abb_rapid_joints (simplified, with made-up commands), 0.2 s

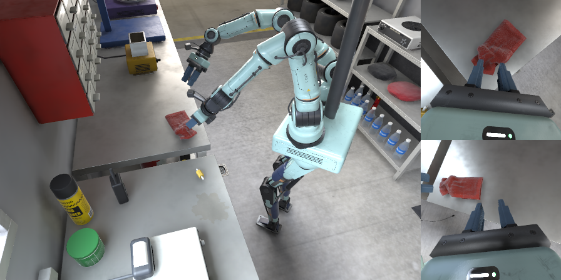R joints -32 50 -6 67 24 41 117, 515 192 118, 21 64 -74, 95 -31 0, 34. L joints -65 9 -100 128 66 17 82, 365 372 77, 60 2 -80, 0 -100 -2, 34. Torso joints 332. Camera -149 1052 844, 37 -59 -72, -85 -53 0
T_ROB_R: MoveAbsJ [-32.1,50.4,-6.5,66.8,23.7,40.9,117.2], v10, fine, tool0;
T_ROB_R: g_MoveTo 33.9;
T_ROB_L: MoveAbsJ [-64.6,9.2,-100.1,127.9,65.9,17.4,82.2], v10, fine, tool0;
T_ROB_L: g_MoveTo 33.5;
Set_torso [332.2];

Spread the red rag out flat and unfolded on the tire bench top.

T_ROB_L: MoveAbsJ [-81.9,13.4,-114.1,134.1,86.2,9.8,75.5], v400, fine, tool0;
